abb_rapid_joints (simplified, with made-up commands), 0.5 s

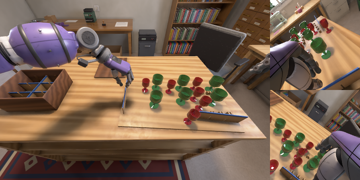R joints 90 112 -33 137 -81 71 -145, 345 -340 290, 0 0 -100, 100 0 0, 96, tips 15 -12 123, 21 106 124, 4 106 125, -13 107 122. L joints 121 40 -97 91 123 -56 -53, 510 52 130, 0 -6 -100, 5 100 -6, 12, tips 15 -33 125, 24 -61 126, 7 -60 126, -10 -40 65. Torso joints 400. Base. Head 0 48. Camera 176 0 458, 67 0 -74, 0 -100 0
T_ROB_R: MoveAbsJ [89.6,112.2,-32.7,137.0,-80.7,70.6,-145.2], v10, fine, tool0;
T_ROB_R: g_MoveTo 96.0;
T_ROB_R: Set_thumb [14.9,-12.0,123.1];
T_ROB_R: Set_index [21.1,105.6,124.2];
T_ROB_R: Set_middle [3.9,106.3,125.3];
T_ROB_R: Set_ring [-12.6,106.7,121.6];
T_ROB_L: MoveAbsJ [120.8,40.3,-97.2,91.4,123.1,-56.0,-53.1], v10, fine, tool0;
T_ROB_L: g_MoveTo 12.2;
T_ROB_L: Set_thumb [14.7,-33.2,124.8];
T_ROB_L: Set_index [23.7,-60.6,125.8];
T_ROB_L: Set_middle [6.8,-60.2,125.8];
T_ROB_L: Set_ring [-9.8,-39.8,65.5];
Set_torso [399.6];
Set_base [0.0,0.0,0.0];
Set_head [0.0,47.9];

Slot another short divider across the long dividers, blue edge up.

T_ROB_L: MoveAbsJ [117.7,40.0,-97.4,90.8,121.6,-54.2,-54.6], v30, fine, tool0;
T_ROB_L: g_MoveTo 12.7;
T_ROB_L: Set_thumb [14.8,-33.3,124.8];
T_ROB_L: Set_middle [6.8,-60.4,125.9];
T_ROB_L: Set_ring [-9.8,-39.8,65.6];
Set_base [0.0,-0.2,0.0];
